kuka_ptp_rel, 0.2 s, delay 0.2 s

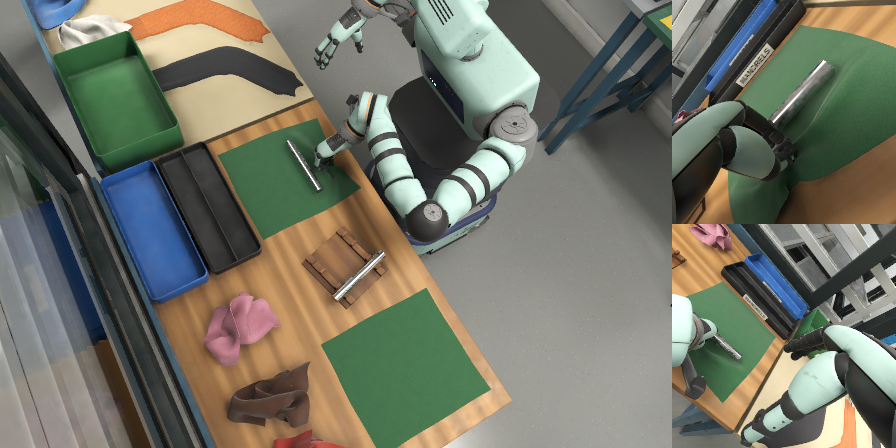R joints 147 70 -67 125 -121 123 -134, 427 -97 1044, 0 0 -100, 100 0 0, 81, tips 13 -10 103, 18 89 104, 3 90 105. L joints 106 43 -70 123 97 -123 142, 511 12 811, 2 0 -100, -100 0 -2, 0, tips 11 -42 100, 16 -44 104, 3 -45 103. Torso joints 73. Base. Camera 900 562 1938, -27 -31 -91, -87 49 8

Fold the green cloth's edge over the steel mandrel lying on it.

L: PTP_REL {A1 0.85, A2 0.27, A3 0.43, A4 -0.34, A5 1.06, A6 -0.01, A7 -0.40}
L: SET_thumb({thumb_x 0.1, thumb_y -1.0, thumb_z -0.8})
L: SET_middle({middle_x -0.2, middle_y 1.1, middle_z -0.8})
